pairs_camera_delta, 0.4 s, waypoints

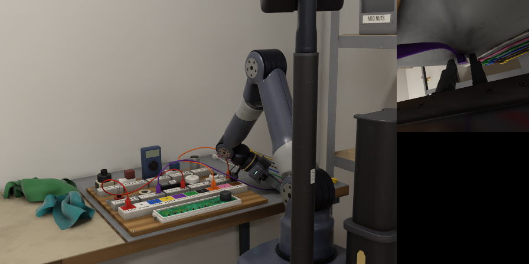R 274 185 1560, 78 62 5, 11 -22 97, 25. Base. Camera 547, -3 -98 -22

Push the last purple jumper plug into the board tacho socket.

position x=+0 y=+1 z=+1 rotation rx=+0.1 ry=+0.0 rz=+0.1
